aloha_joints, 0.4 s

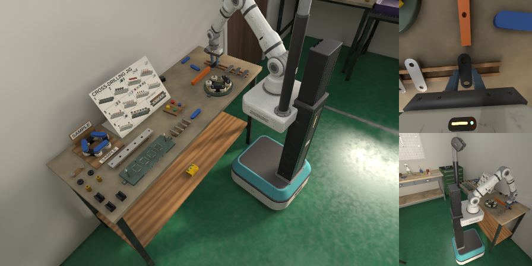R joints 5 43 103 0 33 -105, 598 -49 24, 0 0 -100, 99 16 0, 29. Torso joints 540. Base. Camera -546 1135 1136, 51 -43 -75, -71 -70 -8
[0.091, 0.758, 1.797, 0.000, 0.582, -1.826, 0.27, 0.540, 0.000, 0.000, 0.000]

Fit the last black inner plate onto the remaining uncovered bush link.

[0.088, 0.694, 1.806, 0.000, 0.635, -1.824, 0.18, 0.540, 0.000, 0.000, 0.000]
